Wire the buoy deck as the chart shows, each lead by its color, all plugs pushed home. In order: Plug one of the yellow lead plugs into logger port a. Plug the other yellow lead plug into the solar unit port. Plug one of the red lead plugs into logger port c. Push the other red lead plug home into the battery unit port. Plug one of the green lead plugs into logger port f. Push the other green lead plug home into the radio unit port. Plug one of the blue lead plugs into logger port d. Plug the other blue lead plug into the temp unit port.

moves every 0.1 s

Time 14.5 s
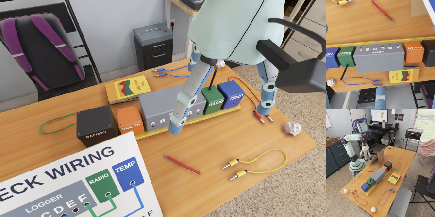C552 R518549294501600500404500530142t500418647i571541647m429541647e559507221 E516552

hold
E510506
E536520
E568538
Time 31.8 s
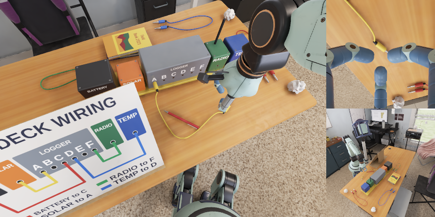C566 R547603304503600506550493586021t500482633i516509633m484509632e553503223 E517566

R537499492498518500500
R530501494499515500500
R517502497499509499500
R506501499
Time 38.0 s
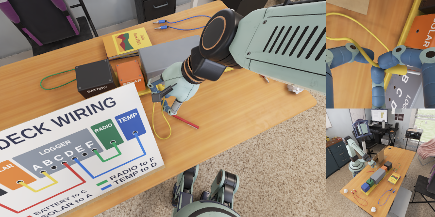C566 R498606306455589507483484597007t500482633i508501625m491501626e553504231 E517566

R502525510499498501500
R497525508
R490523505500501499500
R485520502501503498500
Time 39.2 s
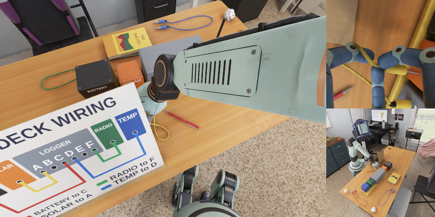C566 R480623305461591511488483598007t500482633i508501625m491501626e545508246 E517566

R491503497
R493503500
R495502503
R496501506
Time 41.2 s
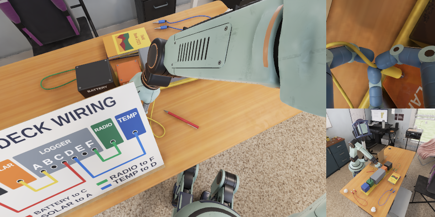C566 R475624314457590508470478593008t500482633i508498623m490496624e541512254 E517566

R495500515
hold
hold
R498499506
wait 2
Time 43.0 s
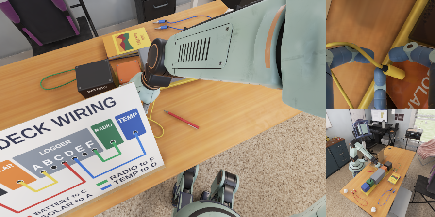C566 R475623313457590508470477593025t500482633i519512635m482511634e541512253 E517566

R504493499i499499499m499503501
R509486497500501499500i496497498m503498498
R513479498499508499500i497498498m504496497
R517474501499517498500m503497498
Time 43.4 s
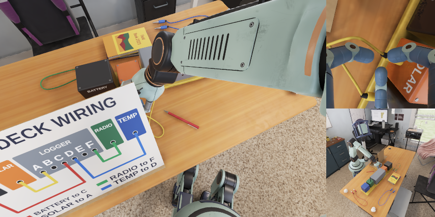C566 R479616313459590511478478595022t500482633i516509633m483510633e544509248 E517566

R524473503499525497500
R530473505498529497500
R536476507498532496500
R540479509497533495500
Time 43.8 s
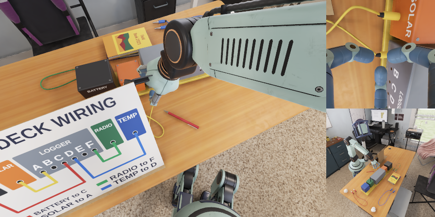C566 R494605316471593525520481596021t500482633i516509633m484509633e551505236 E517566

R544483510497533496500
R547487512497533496500
R550490513496533496500
R551493513495532497500
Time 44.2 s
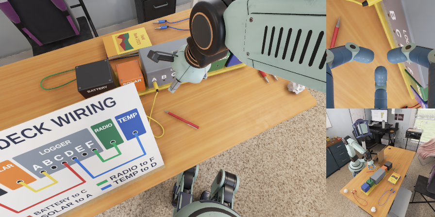C566 R512600320487595529558483580021t500482633i516509633m484509633e554504230 E517566

R553496514495532498500
R553498514495531498500
R554499515495531498500
R554501516494531498500
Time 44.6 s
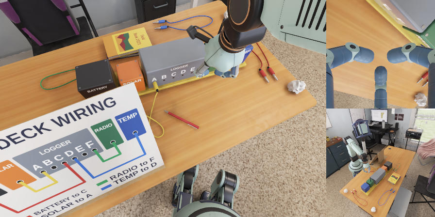C566 R539599326503597523590488541021t500482633i516509633m484509633e553504232 E517566

R553503516494530499500
R552504516495529500500
R553503517496529500500
R554503518496529501500
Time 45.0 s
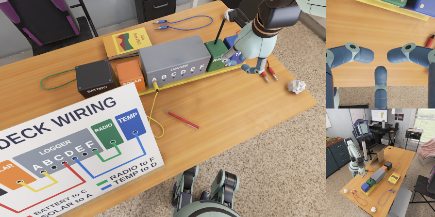C566 R562600333510599513600491499021t500482633i516509633m484509633e552507241 E517566

R553505519495529501500
R553505519495530502500
R552505520496530502500
R552504520497530502500
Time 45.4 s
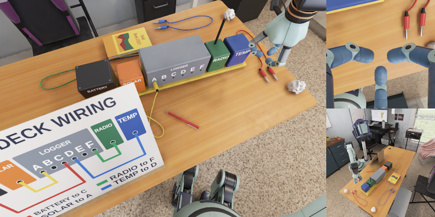C566 R585601340509600502589493456021t500482633i516509633m484509633e557514256 E517566

R549504520497530503500
R546504520498530503500
R535504516499525502500
R524503511499520502500
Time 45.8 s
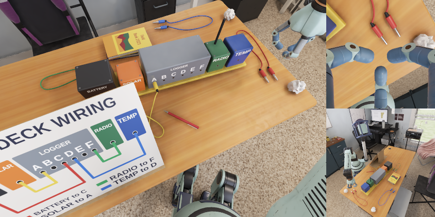C566 R603603347504600496564495423021t500482633i516509633m484509633e567525270 E517566

R512502506500511501500
R504501502500504500500
hold
hold
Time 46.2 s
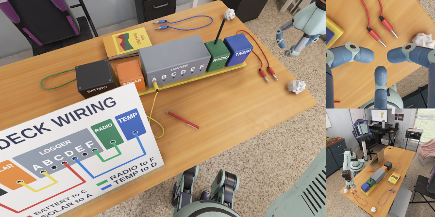C566 R605603348503600495558495419021t500482633i516509633m484509633e569528272 E517566

R502512505499501501500
R504525510499503502500
R506534512498504503500
R505537511498505503500
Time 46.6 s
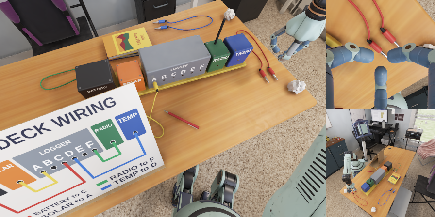C566 R607614352499600493555494416021t500482633i516509633m484509633e572534277 E517566

R504536508499504502500
R503533506500502501500
R501528503
R500524501500501500500
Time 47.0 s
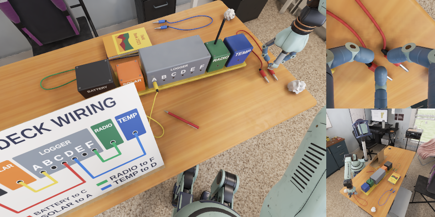C566 R608628354497600492552495415021t500482633i516509633m484509633e575541283 E517566

R500518501
R500513501
R500507500
hold
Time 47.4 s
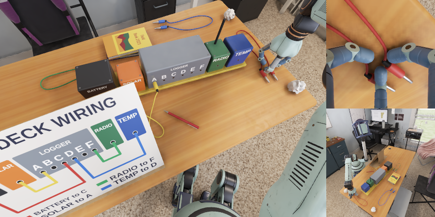C566 R608633354497600492552495415021t500482633i516509633m484509633e575543284 E517566

hold
R500500500
Ri492495502m508495502
Ri490494499m509494499
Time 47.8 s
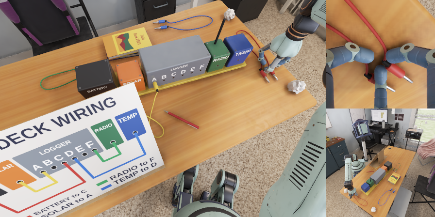C566 R608633354497600492552495415016t500482633i513507634m487507634e575543284 E517566

Ri486492489m513492489
Ri486492488m514492488
Ri486494488m514494488
Ri485498487m515497487
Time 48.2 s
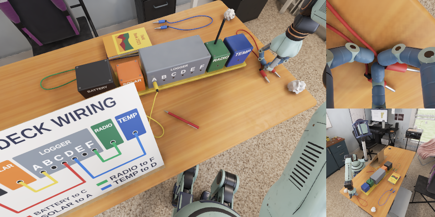C566 R608633354497600492552495415008t500482633i509500629m491501629e575543284 E517566

Ri484500488m516500488
Ri484501488
hold
Rm515499489
hold
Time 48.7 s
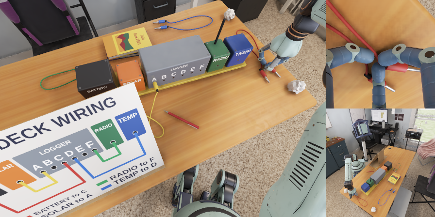C566 R608633354497600492552495415007t500482632i509500629m492501628e575543284 E517566

hold
R500492500
R500483499500498500500
R497476494500491500500
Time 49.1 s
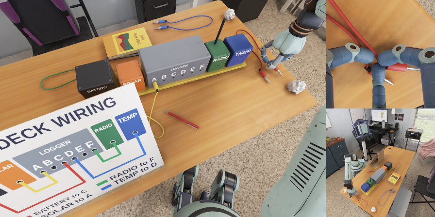C566 R607628354498600492554495416007t500482632i509500629m492501628e575542283 E517566

R494472489500484499500
R491467483501477499500
R489464479501472499500
R488462476501469499500
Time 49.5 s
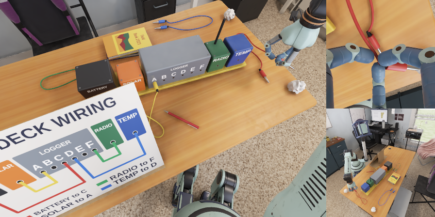C566 R603613346502600494581495442007t500482632i509500629m492501628e570530274 E517566

R487463475500468498500
R486464474500468499500
R484465473501468499500
R482465472501468499500
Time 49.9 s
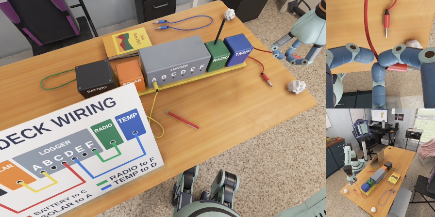C566 R597597335507600498599493487007t500482633i509500629m492501628e562517259 E517566

R478464471501468500500
R473468471501472500500
R467472471501476500500
R460483475500480500500
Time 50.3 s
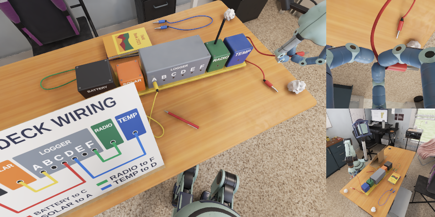C566 R584584323508600503596492527007t500482633i509500629m492501628e555507241 E517566

R454496480499482500500
R451507486500478499500
R451515490501472499500
R454520493501469499500
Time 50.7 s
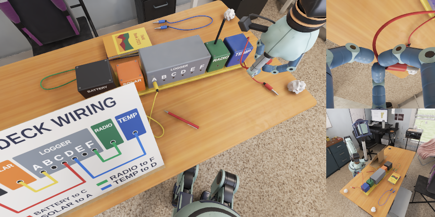C566 R563588317508599507579489560007t500482633i509500629m492501628e552504229 E517566

R458522495501469499500
R460523497502468499500
R460523497502467499500
R462523498502468500500
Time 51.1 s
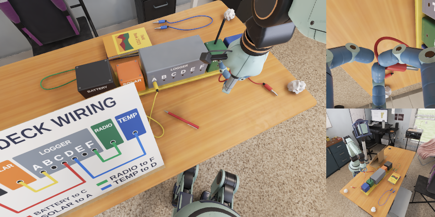C566 R545598316506599513541486590007t500482633i509501629m492501628e553504227 E517566

R463524498502468500500
R465524499503470500500
R468522499503471501500
R474520499502475501500
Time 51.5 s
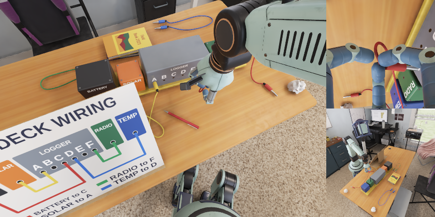C566 R532607315501598517502483598007t500482633i509501629m492501628e553504231 E517566

R481517499502481501500
R490510499501489501500
hold
hold
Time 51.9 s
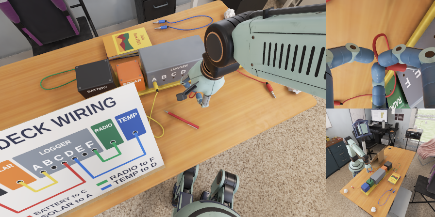C566 R527612315497598519484481597007t500482633i509501629m492501628e552505233 E517566

hold
R490507500
R481513499500499500500
R480514498
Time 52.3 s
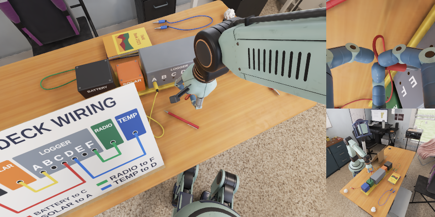C566 R521615315497598518483481597007t500482633i509501629m492501628e552505236 E517566

R484512498
R487511499
R488510501500499501500
R491509502
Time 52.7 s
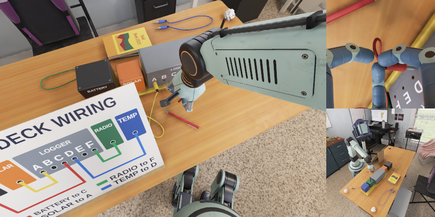C566 R516620315496598518483481597007t500482633i509501629m492501628e550506240 E517566

R494507503
R496505505
R497502507
R497500507
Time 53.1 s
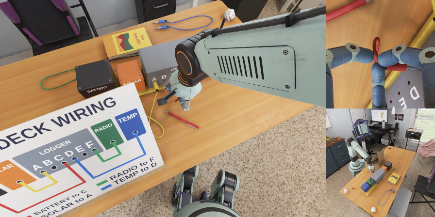C566 R514622317496598518483481597007t500482633i509501629m492501628e548507243 E517566

R497500507
R498500508
R498500508
hold
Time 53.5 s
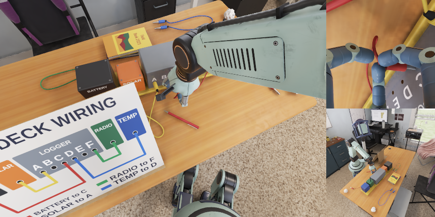C566 R513622320496598518483481597007t500482633i509500629m492501628e547508246 E517566

hold
hold
R499500502502495500500
R499501505502491500500
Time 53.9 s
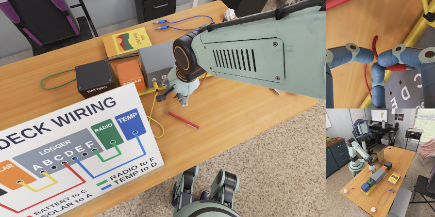C566 R513622321495598520478480595007t500482633i508500628m492500627e547508246 E517566

R498502506502490500500
R498502507503489501500
R498502508503489501500
R497502509502490501500
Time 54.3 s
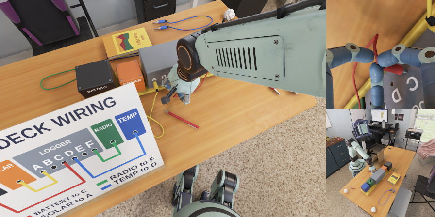C566 R512623323491597522464476590008t500482633i508500627m491499627e547509247 E517566

R496501510501494500500
R496500512
R495500514
R495499515
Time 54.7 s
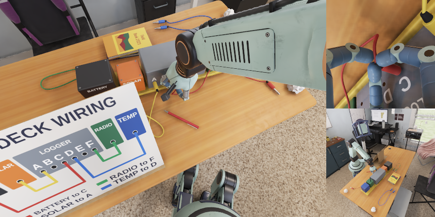C566 R511623327490597522460476589008t500482633i509498626m492496625e546510249 E517566

R496500510
hold
hold
R499499502
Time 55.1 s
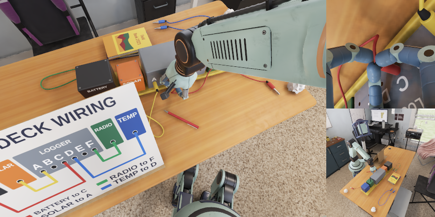C566 R511623327490597522460476589009t500482633i509497626m492495625e546510251 E517566

R500499499
R501500496
R502500494
R501500495i484500489m516501489
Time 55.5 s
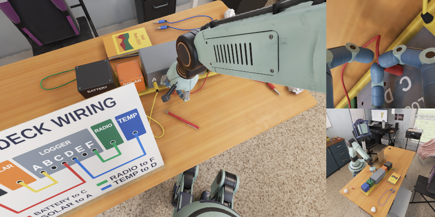C566 R511623325490597523460475588008t500482633i508502628m491501627e547509248 E517566

hold
hold
Ri500504501m500505502
Ri510509505m490510506
Ri511509506m489511507
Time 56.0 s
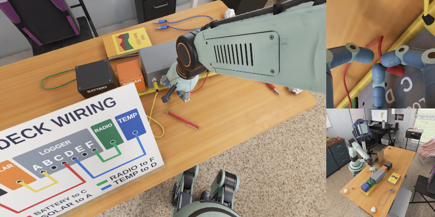C566 R511623325490597522460476589012t500482633i510506630m489504629e547509248 E517566

R500499500i511508505m490511506
R501493498i502501501
R504485495500501500500i498498499m502499499
R512482493499509500500m504496498
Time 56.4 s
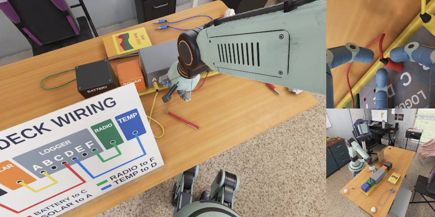C566 R512620324490597522461476589026t500482633i518511634m480513635e548508245 E517566

R522483493499519500500i498498499
R531486495498527500500
R536488498498531500500
R538490500497534500500
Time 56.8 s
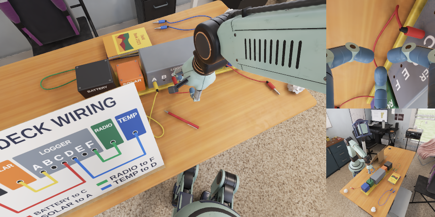C566 R525613322498597522496478597021t500482633i516509633m484510633e551506238 E517566

R539492501497534499500
R539493503498534499500
R537493504498535500500
R536494505498535501500
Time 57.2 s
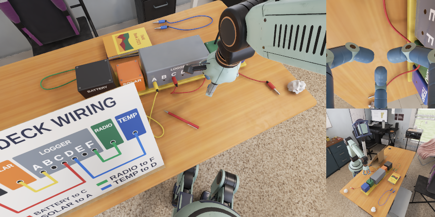C566 R542610322508598517546481587021t500482633i516509633m484510633e552506237 E517566

R535495506498534501500
R535496506498534501500
R535496507498534501500
R535495508498534501500
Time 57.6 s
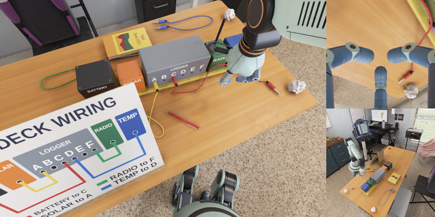C566 R557608324512599509584485553021t500482633i516509633m484510633e552507241 E517566

R534495508499534501500
R535496508499534501500
R535496508499534502500
R534496509500534502500
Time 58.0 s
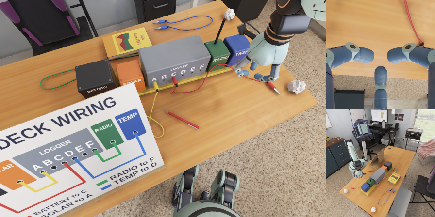C566 R573606328511599500599489504021t500482633i516509633m484510633e554509248 E517566

R535496509501534501500
R535496509501534501500
R535496509501533502500
R534496509501533502500
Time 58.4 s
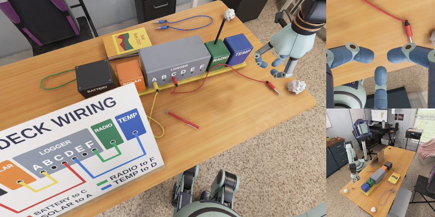C566 R588604331507600497588492454021t500482633i516509633m484510633e559513255 E517566

R532497508501531501500
R526499506501526501500
R519501504501521501500
R510501502501512500500
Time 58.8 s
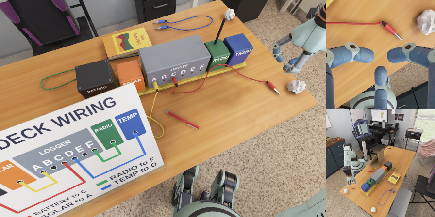C566 R599603334503600496563495422021t500482633i516509633m484510633e564517260 E517566

hold
R500500500
hold
R500503500
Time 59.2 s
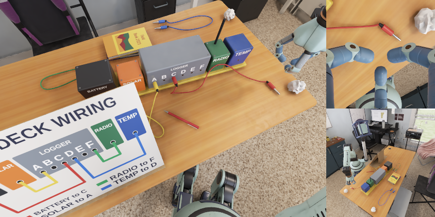C566 R600603334503600496560495420021t500482633i516509633m484510633e564517260 E517566

R501513503
R502524505499501500500
R502533506
R502536506500501500500
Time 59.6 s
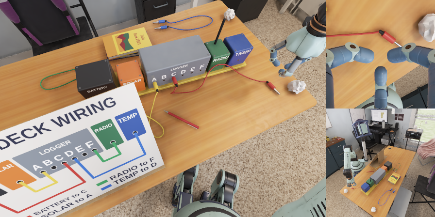C566 R601613336503600495560494420021t500482633i516509633m484510633e566520264 E517566

R502535505
R501533503
R500528502
R500523501
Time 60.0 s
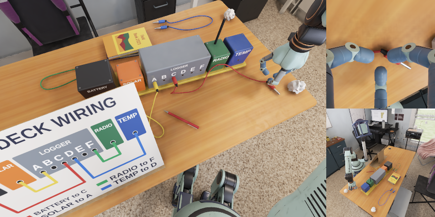C566 R602627337503600495559494420021t500482633i516509633m484510633e568525269 E517566

R500517500
R500513500
R500507500500501500500
hold
